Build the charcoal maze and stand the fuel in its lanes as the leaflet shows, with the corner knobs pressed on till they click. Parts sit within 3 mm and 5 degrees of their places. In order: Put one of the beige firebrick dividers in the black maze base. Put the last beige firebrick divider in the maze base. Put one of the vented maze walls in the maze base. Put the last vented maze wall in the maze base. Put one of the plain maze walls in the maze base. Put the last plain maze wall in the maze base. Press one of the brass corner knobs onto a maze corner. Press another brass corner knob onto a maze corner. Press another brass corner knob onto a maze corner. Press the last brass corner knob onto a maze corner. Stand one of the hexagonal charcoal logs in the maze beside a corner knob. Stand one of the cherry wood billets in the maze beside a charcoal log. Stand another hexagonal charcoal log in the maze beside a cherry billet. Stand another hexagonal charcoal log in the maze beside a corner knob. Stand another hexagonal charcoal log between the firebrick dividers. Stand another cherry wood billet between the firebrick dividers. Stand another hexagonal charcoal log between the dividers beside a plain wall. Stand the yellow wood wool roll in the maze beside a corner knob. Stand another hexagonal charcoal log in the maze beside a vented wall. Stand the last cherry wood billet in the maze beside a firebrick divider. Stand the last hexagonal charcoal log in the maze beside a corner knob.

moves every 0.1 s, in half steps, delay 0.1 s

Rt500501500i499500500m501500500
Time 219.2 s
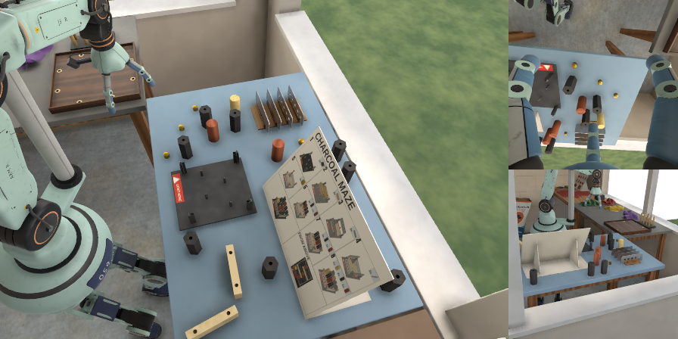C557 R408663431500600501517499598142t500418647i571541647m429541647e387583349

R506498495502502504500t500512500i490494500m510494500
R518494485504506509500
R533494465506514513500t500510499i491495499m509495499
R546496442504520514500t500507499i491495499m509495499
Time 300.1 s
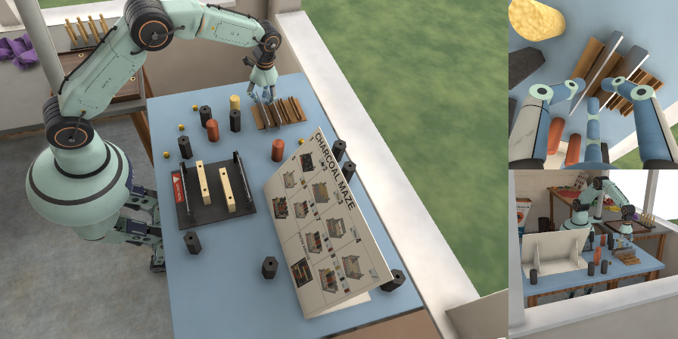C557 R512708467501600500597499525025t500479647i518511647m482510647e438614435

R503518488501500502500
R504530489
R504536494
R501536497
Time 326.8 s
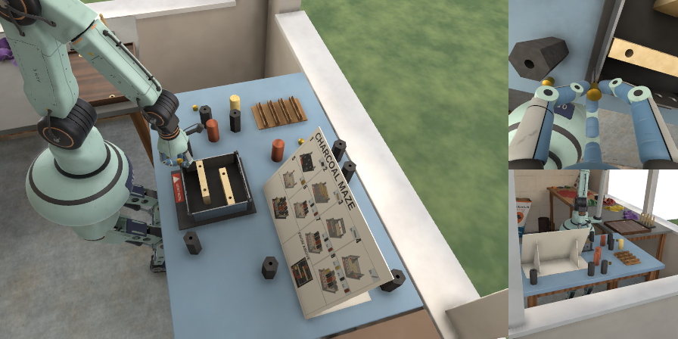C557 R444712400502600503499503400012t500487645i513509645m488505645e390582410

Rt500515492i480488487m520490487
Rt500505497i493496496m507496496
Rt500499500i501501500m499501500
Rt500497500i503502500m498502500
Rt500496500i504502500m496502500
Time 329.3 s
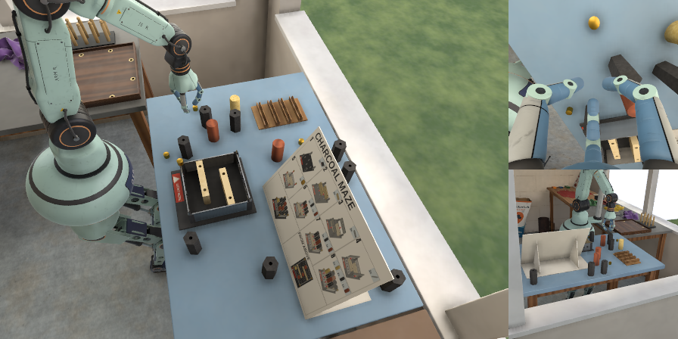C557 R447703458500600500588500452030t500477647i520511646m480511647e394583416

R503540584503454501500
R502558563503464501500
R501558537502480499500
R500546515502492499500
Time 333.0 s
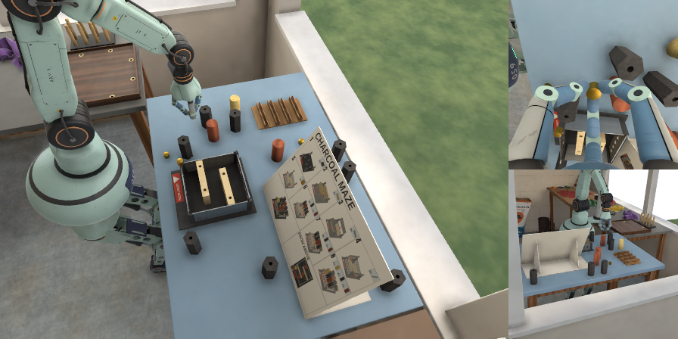C557 R450702442500600501599500488014t500485646i513508645m487507645e391582413

R507502394497496499500
R508502396497496499500
R508502396498496501500
R508500396498496501500
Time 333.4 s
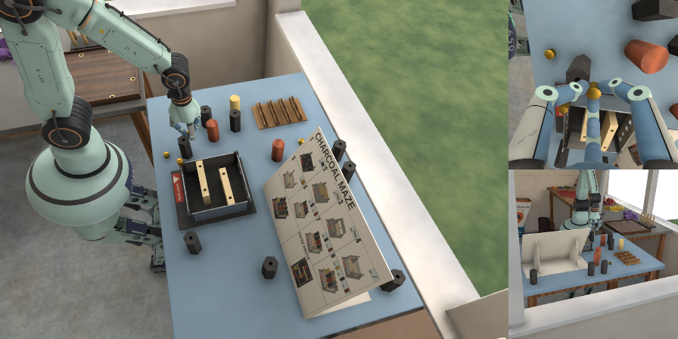C557 R451702419500600501600500490014t500485646i514508645m487507645e388581411

R508500396
R507502394497496499500
R507502394
R507502394496496502500
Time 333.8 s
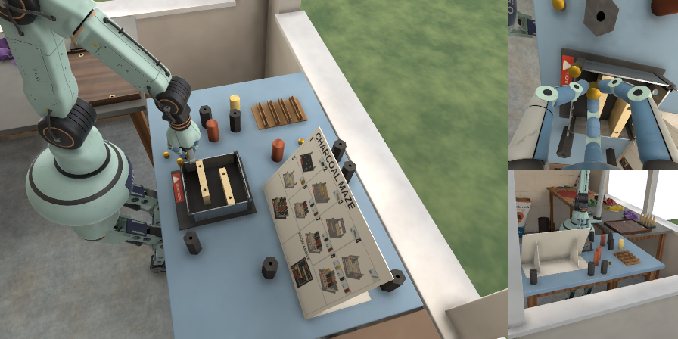C557 R453702397500600501600500493014t500485646i514508645m487507645e390582410

R509502393496496502500
R509502393497496499500
R508502396497496499500
R506502401
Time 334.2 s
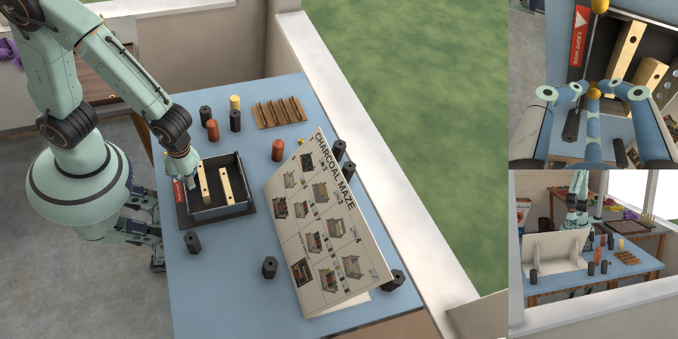C557 R454702374500600501600500496014t500485646i514508645m487507645e397583406

R506506412498498501500
R505516438498498501500t500509495i489493493
R503526468
R501518488
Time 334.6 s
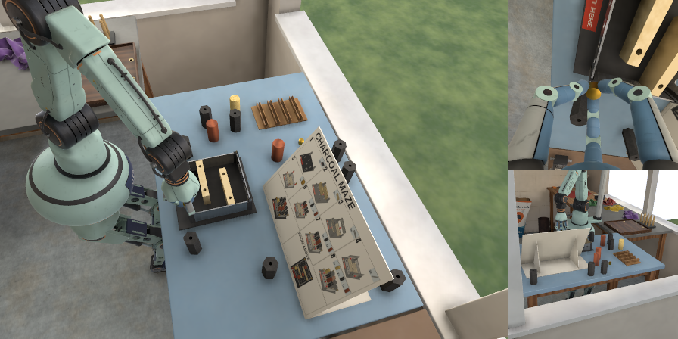C557 R455703356500600501600500498014t500485646i513508645m487507645e404586398

hold
hold
hold
R500504500492500497500t500511495i487492493m513493493
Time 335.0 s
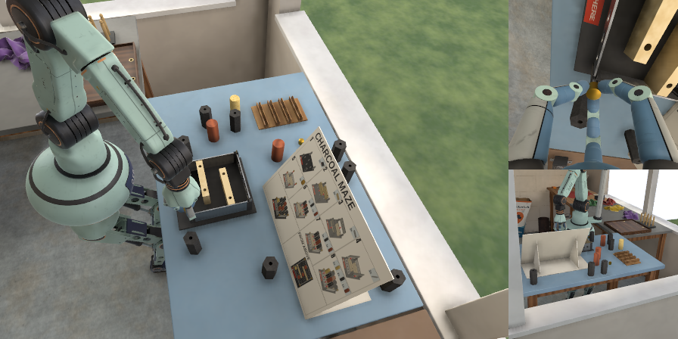C557 R455706355500600500600500498014t500485646i513508645m487507645e405587397

R498508501488498497500t500517491i480488487m519489487
R499512503492498497500t500520488i476485483m523486483
R500516500t500520488i475485482m524486482
R500518500m524487483
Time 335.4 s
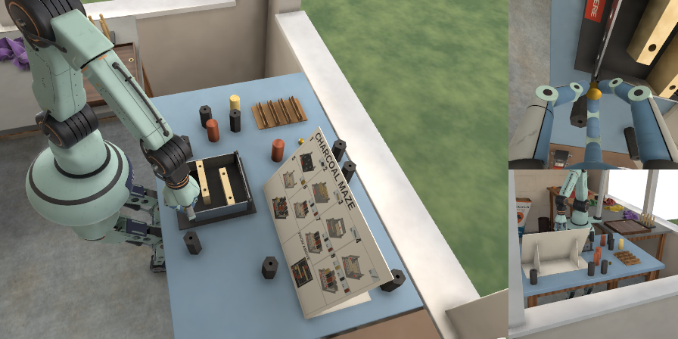C557 R455707355502600494600498499013t500486645i513508645m488506645e405587398

R500518500
R498518501i475484482m523488484
R498518501
R501518502
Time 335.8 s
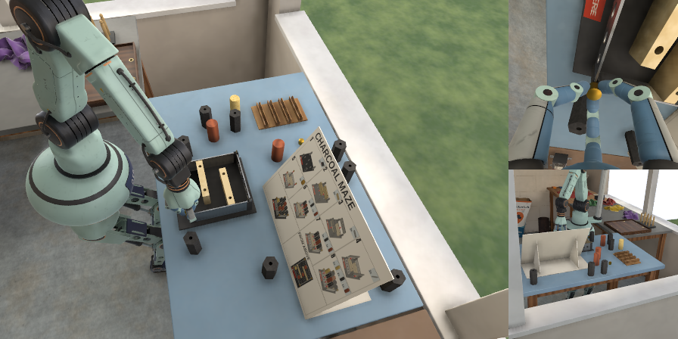C557 R455711354502600494600498499012t500487645i513508645m488506644e407588397

R501520502
R501518502i475485483m524487483
R501516502
hold
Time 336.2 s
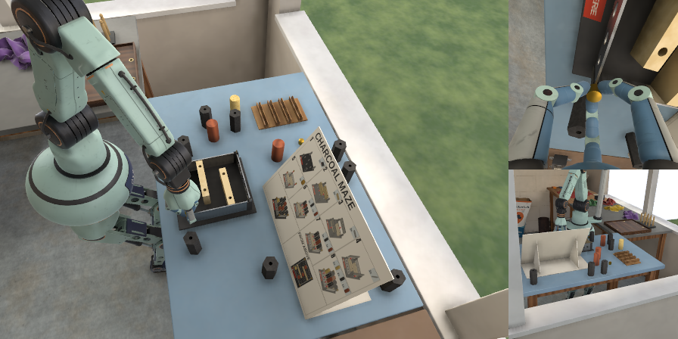C557 R455712354502600494600498499012t500487644i513508644m487505644e408588396

hold
R501502502499502503500
R501492502
R501492502
R501494502500502500500
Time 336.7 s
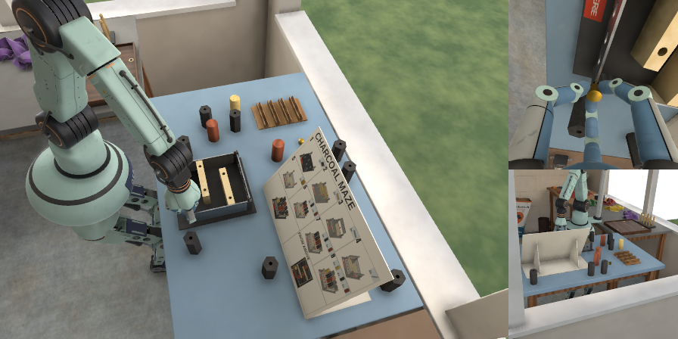C557 R455712354501600494600499499012t500487645i513508645m487504644e407588396

hold
hold
Rt500510495i487492492m514494492
Rt500501500i499500500m501500500
Rt500498500i502501500m498501500
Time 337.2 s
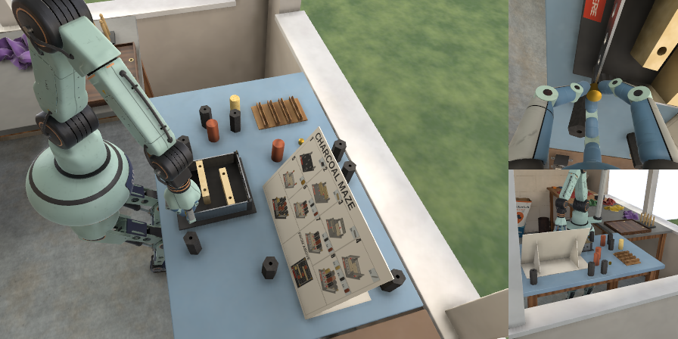C557 R455712354501600494600499498013t500487645i513509645m487504645e407588396

Rt500496500i503502500m497502500
Rt500497499i503501499
Ri502501500m499501499
hold
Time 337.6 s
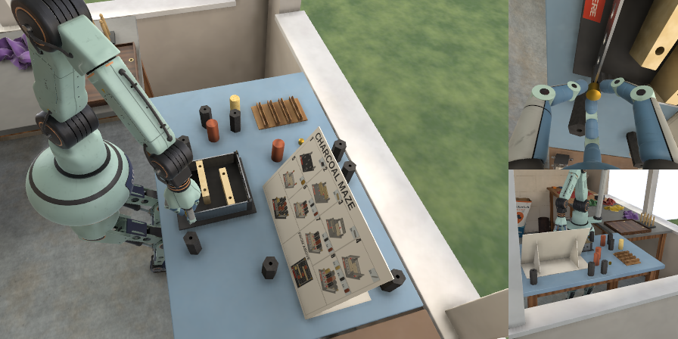C557 R455711355501600494600499498021t500482645i516510645m483506645e407588397

hold
R499492498t500499500m499501500
R500480500t500497501i502500501m498503501
R500464500t500496501i502501501
R500450500t500497502i503501501m498503502
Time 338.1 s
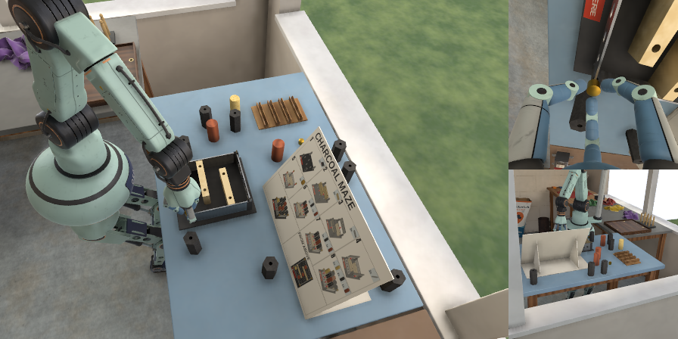C557 R455708355501600494600499498024t500480645i517511646m482508645e406587397

R500448500t500498501m499502501
R500456500m499502501
R500472500t500499500
hold
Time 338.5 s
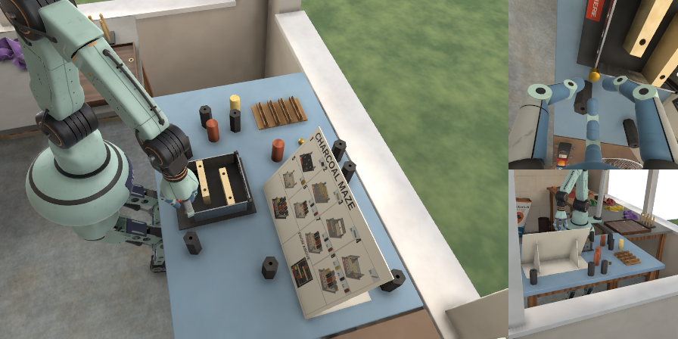C557 R455698355501600494600499498029t500478646i519512646m481511646e400585401

hold
hold
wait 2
B501496500
B503491500
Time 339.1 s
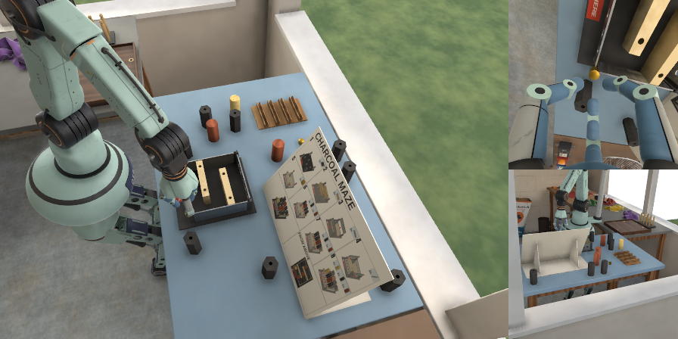C557 R455697355501600494600499498030t500477646i519512646m480511647e400584401

B506484500
B509478500
B510473500
B511470500
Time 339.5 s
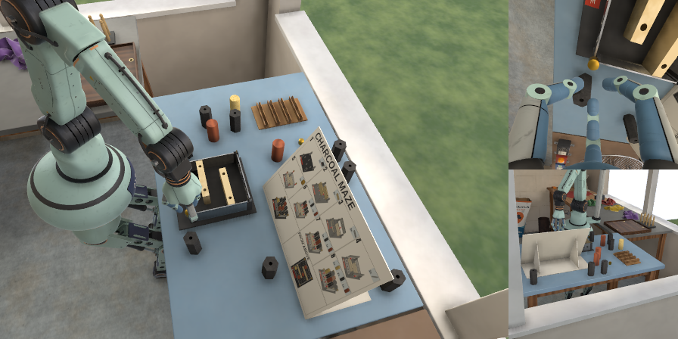C557 R459697349501600494600499498030t500477646i519512646m480511647e403584396

R499500498 B513467500
B513465500
B513465500
B513466500
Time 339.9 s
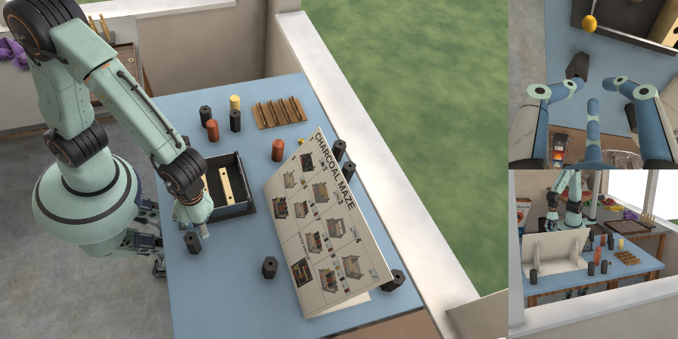C557 R467697337501600494600499498030t500477646i519512646m480511647e412584384

B512469500
B510473500
B508477500
B506483500
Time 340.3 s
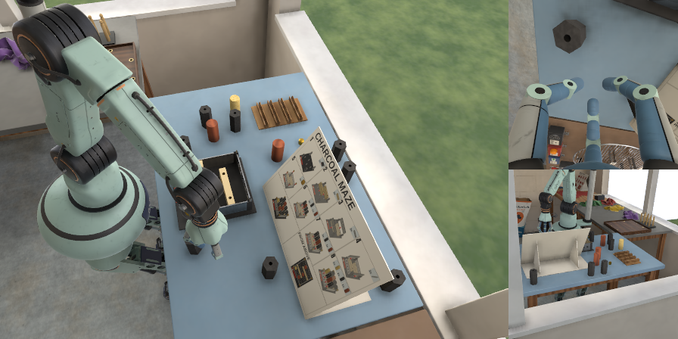C557 R476698324501600494600499498030t500477646i519512646m480511647e420584371

B504489500
hold
B501499500
B501499500
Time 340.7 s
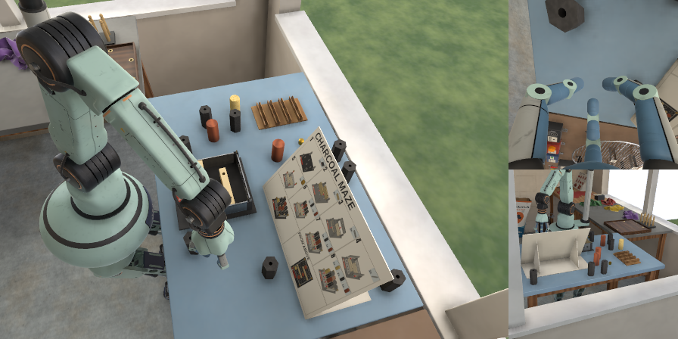C557 R479698320501600494600499498030t500477646i519512646m480511647e423584367

B501498500
B501497500
B501496500
B502495500
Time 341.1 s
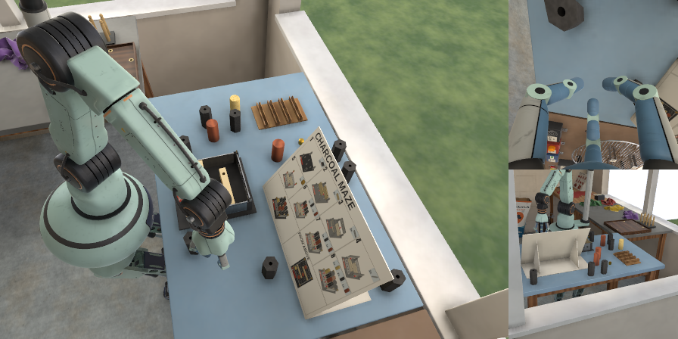C557 R479697319501600494600499498030t500477646i519512646m480511647e423584366

B502494500
B502493500
B503493500
B503493499
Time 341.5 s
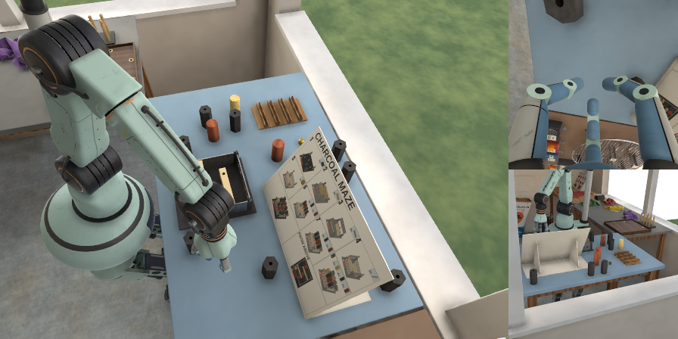C557 R481697317501600494600499498030t500477646i519512646m480511647e425584364

B503492499
B503491500
B504491501
B504491500
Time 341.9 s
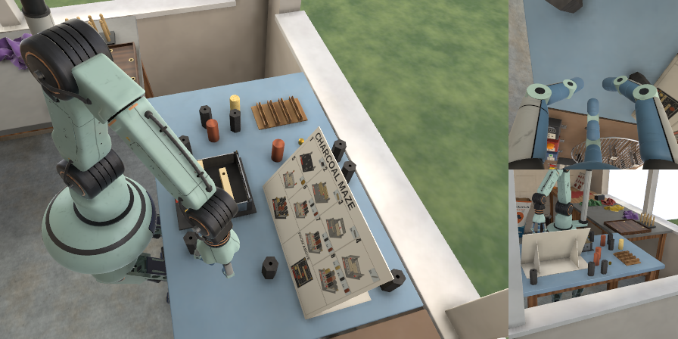C557 R482697314501600494600499498030t500477646i519512646m480511647e427584361

B503491500
B503490500
B504490500
B504489500
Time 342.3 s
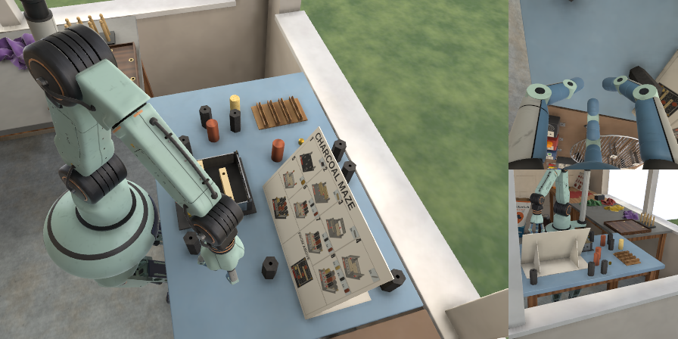C557 R485697311501600494600499498030t500477646i519512646m480511647e429584357

B504490500
B504490500
B504490500
B504490500
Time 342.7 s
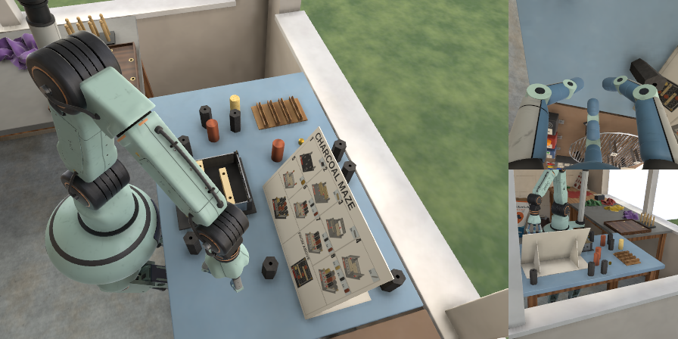C557 R488697306501600494600499498030t500477646i519512646m480511647e432584354

B503491500
B503491500
B503491500
B503492500
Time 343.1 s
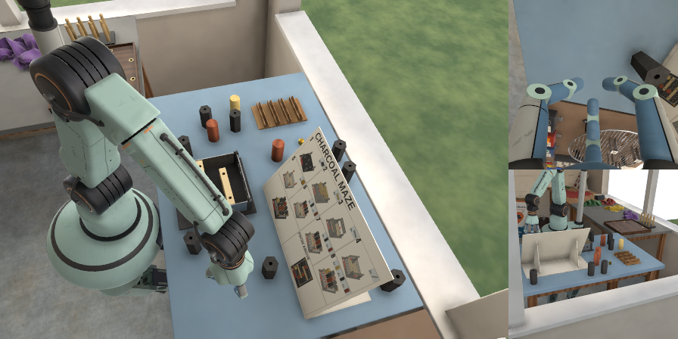C557 R490697303501600494600499498030t500477646i519512646m480511647e434584350

B503493500
B503493500
B502494500
B502495500
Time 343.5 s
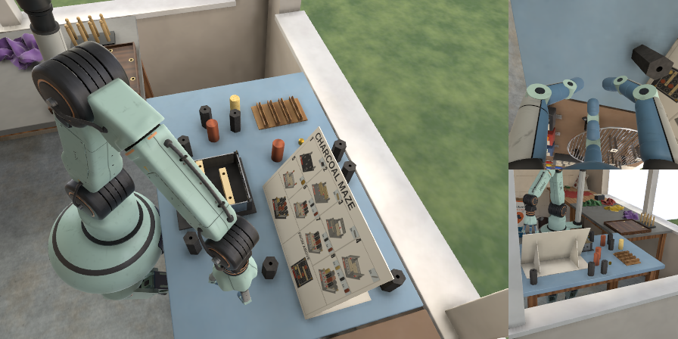C557 R492697300501600494600499498030t500477646i519512646m480511647e437584347

B502496500
B501496500
B501497500
B501498500
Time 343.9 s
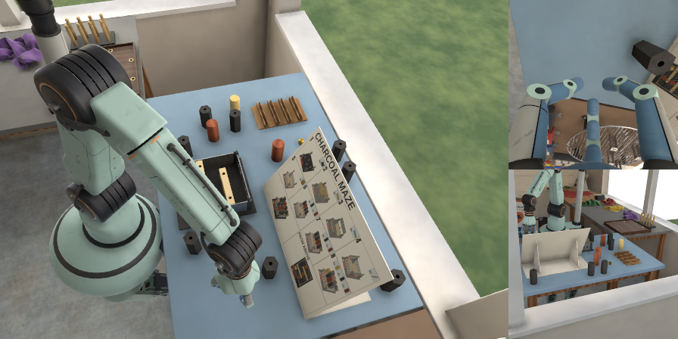C557 R493697298501600494600499498030t500477646i519512646m480511647e438584345

hold
hold
hold
hold
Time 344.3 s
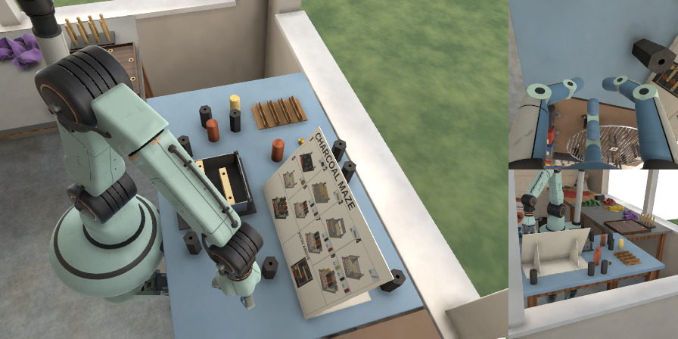C557 R494697298501600494600499498030t500477646i519512646m480511647e438584345

hold
hold
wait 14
R501500517500498500500i501500500
R501500537500496500500
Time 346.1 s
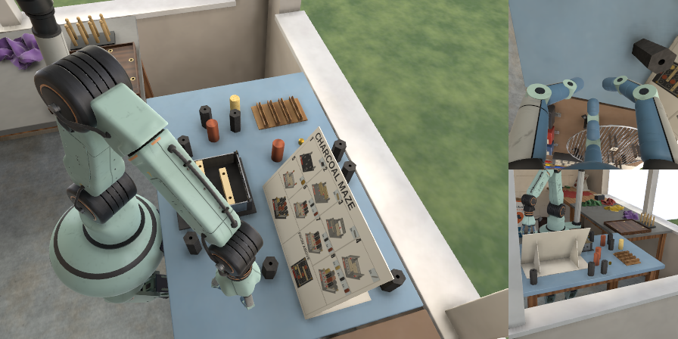C557 R494697298501600494600499498030t500477646i520512646m480511647e438584345

R503502565500494500500
R504502586503492501500
R505502599503490501500
R505502603503488501500
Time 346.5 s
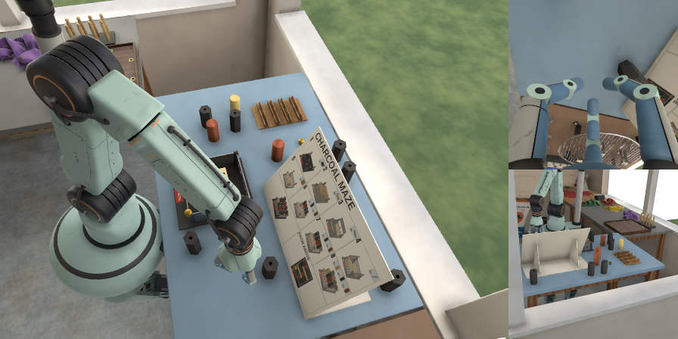C557 R495698313501600494600499503030t500477646i520512646m480511647e434583349

R504502606503488501500
R505502608504490500500
R504502606504490500500
R506502605505488502500
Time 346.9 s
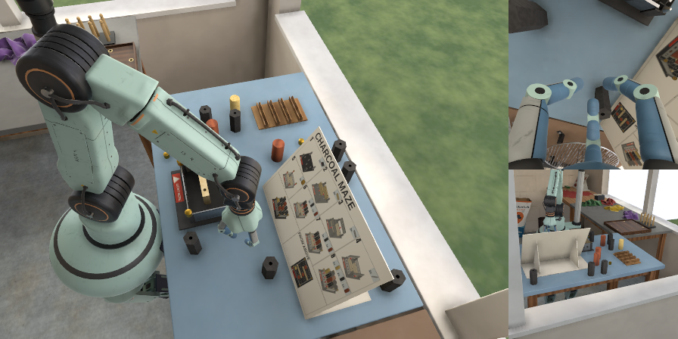C557 R496698336501600495599500511030t500477646i520512646m480511647e430582353

R507504607503488503500
R506504605503490501500
R506502605504490500500
R506502605504488500500
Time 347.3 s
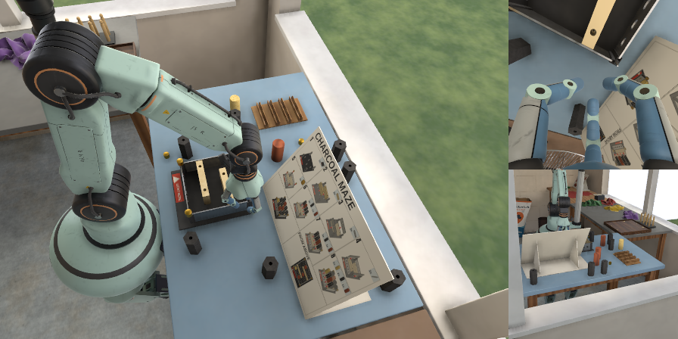C557 R497699359500600496598501519030t500477646i520512646m480511647e430582355

R510504605504488500500
R517504604504490500500
R523504604504490500500
R532504600504488500500
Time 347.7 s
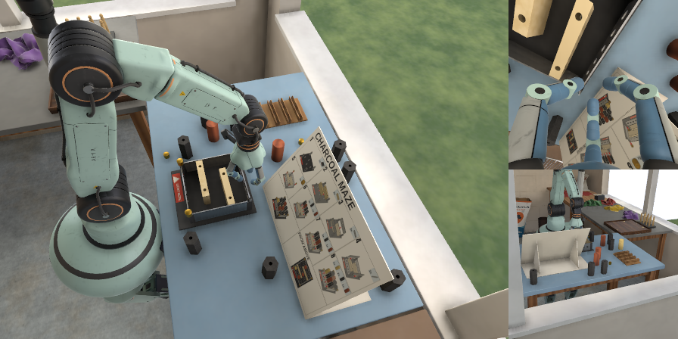C557 R499700382500600498596500527030t500477646i520512646m480511647e435584358

R544504597503488501500
R554504594503488501500
R562504588503488501500
R567504579504490498500
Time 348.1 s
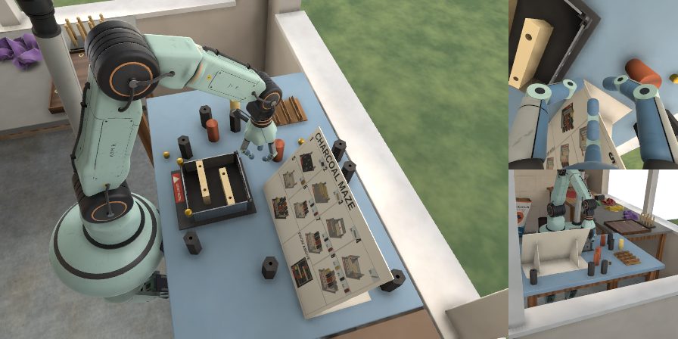C557 R509700402499600499593501536030t500477646i520512646m480511647e446589366

R575504574504490498500
R582504568502490499500
R584506565502490499500
R585506562502490499500
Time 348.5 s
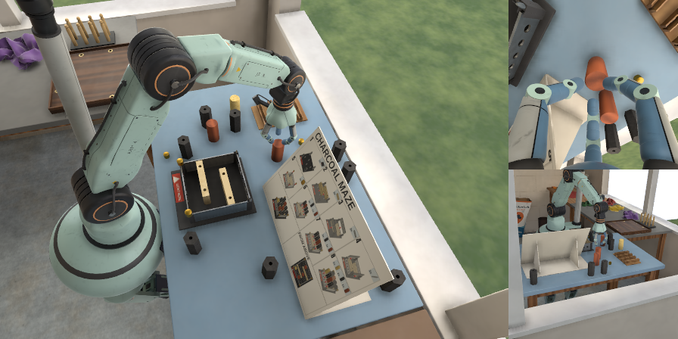C557 R526701418499600500591501543030t500477646i520512646m480511647e459598376

R585512560502490499500
R581524558501490497500
R565548547501492497500
R545568532
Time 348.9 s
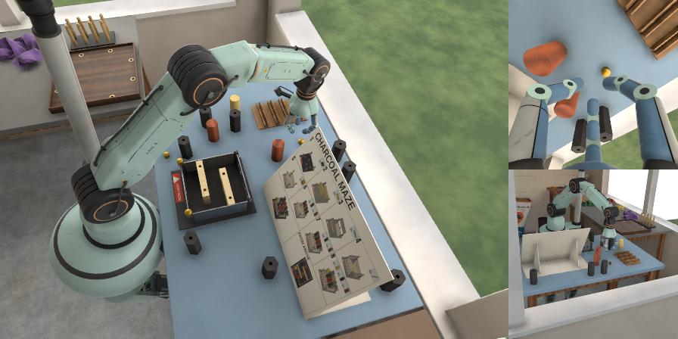C557 R543704431499600500587501549030t500477646i520512646m480511647e472614386

R525562517
R509546505
R502524499
R500508500500498500500
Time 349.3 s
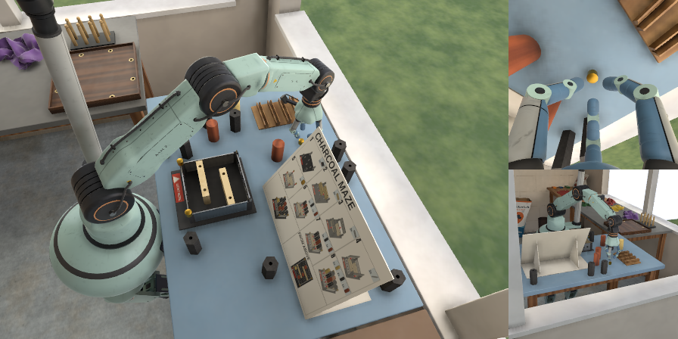C557 R548716434500600500587500550030t500477646i520512646m480511647e479625390

R500500500500498500500
hold
R499502498
R499512498
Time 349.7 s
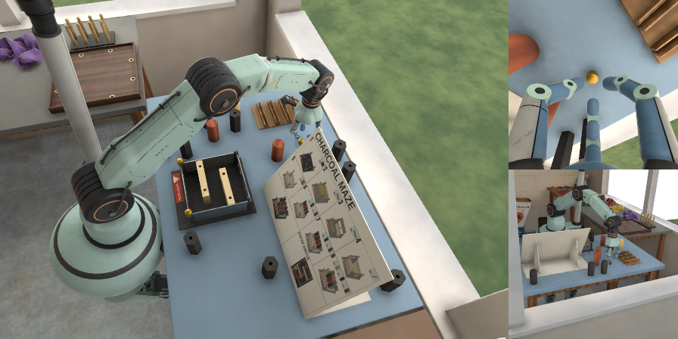C557 R548716434500600500586500551030t500477646i520512646m480511647e479625390

R501522497
R501534497
R499538498
R500536500501502497500
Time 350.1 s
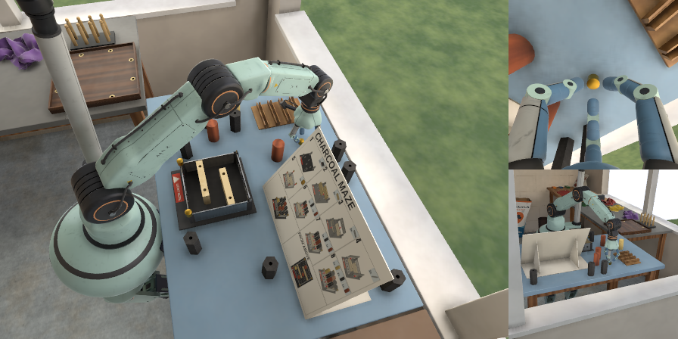C557 R548722433500600500586500551030t500477646i520512646m480511647e480627391

R500528500
R500516500500500500500
hold
Rm499501500
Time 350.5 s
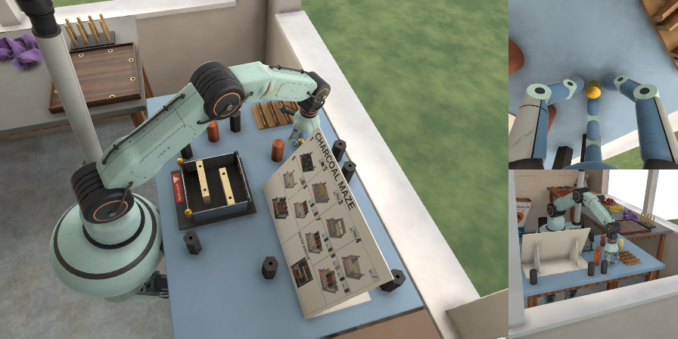C557 R548727433501600500587499550030t500477646i520511646m480511646e481629391

Rt500505500i496498500m504498500
hold
Rt500505500
Rt500504500i496498500m504498500
Rt500501500i499500500m501500500
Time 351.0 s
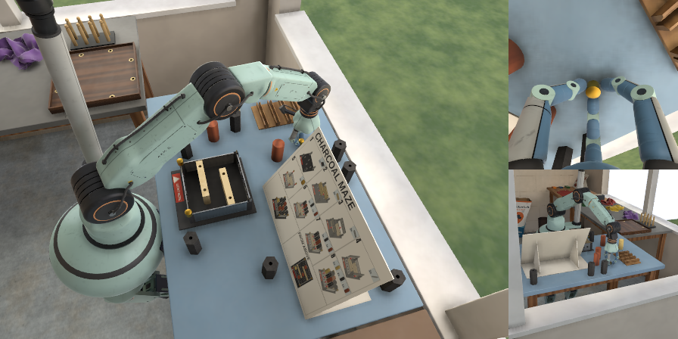C557 R548727433501600500587499550022t500482646i517510646m483509646e481629391

Rt500505498i494497497m506497497
Rt500509496i489494495m511494495
Rt500511495i487492493m512493493
R500498500i489493494
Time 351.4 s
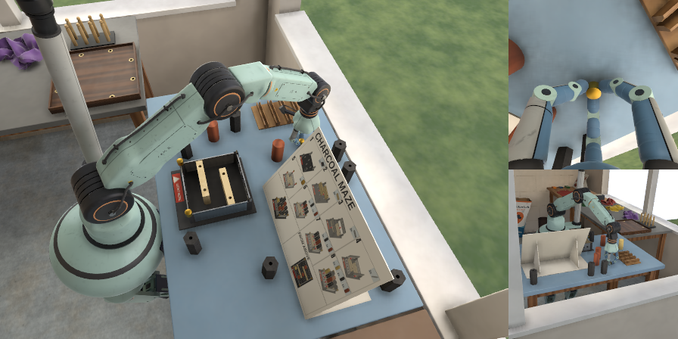C557 R548727433500600500587500550015t500484646i514509645m487507645e481629391

R500484500m510494495
R500464500
R497436499i489493494
R490416498500498500500
